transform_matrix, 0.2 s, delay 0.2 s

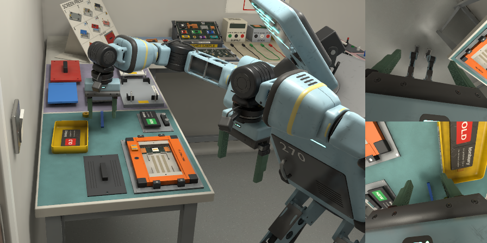R 473 -564 75, 0 -1 -100, 91 -42 1, 65. L 431 34 192, 0 0 -100, 0 -100 0, 110. Base. Camera 1082 621 713, -56 -70 -44, -80 59 8
right matrix: 0.424 0.906 0.001 0.473 0.906 -0.424 -0.009 -0.564 -0.008 0.005 -1.000 0.075; gripper: 0.065
left matrix: 1.000 0.001 -0.001 0.431 0.001 -1.000 -0.001 0.034 -0.001 0.001 -1.000 0.192; gripper: 0.110
base: 0.000 0.000 0.000

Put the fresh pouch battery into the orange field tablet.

right matrix: 0.404 0.915 0.001 0.360 0.915 -0.404 -0.010 -0.560 -0.009 0.005 -1.000 0.075
left matrix: 1.000 0.001 0.000 0.431 0.001 -1.000 -0.001 0.034 0.000 0.001 -1.000 0.192
